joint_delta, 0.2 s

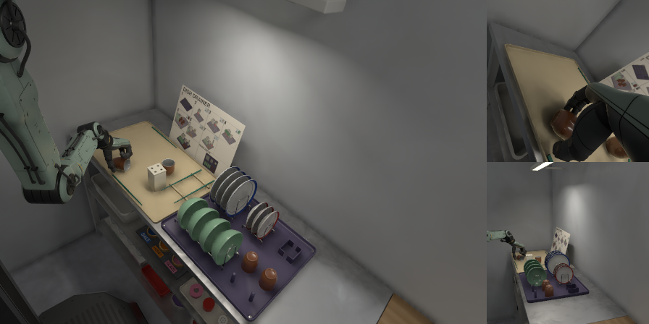R joints -56 2 82 -23 -53 27, 403 382 837, 7 -11 -99, 82 57 0, 66, tips 20 13 149, 31 98 150, 8 99 150, -13 48 80. Torso joints 832. Base. Camera 60 -622 1729, 59 51 -63, 74 -65 16

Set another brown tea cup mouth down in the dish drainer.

R441528454371444554499t500501500i500499500m500500500r500500500 B500500500
